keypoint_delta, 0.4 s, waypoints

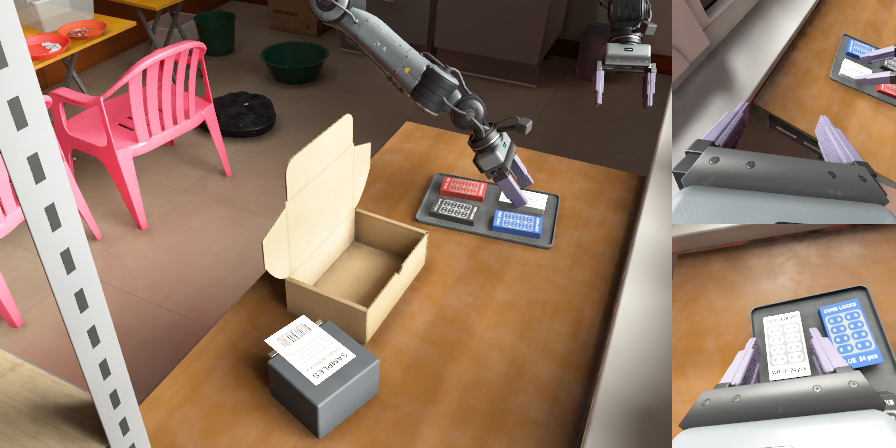R 381 728 1088, 60 76 -24, -37 0 -93, 68. L 624 614 1267, -9 74 -66, -99 0 13, 94. Base. Camera 761, 0 60 80, 100 1 0

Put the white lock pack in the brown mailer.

R499508500501500499500499499 L500500500 B500500500
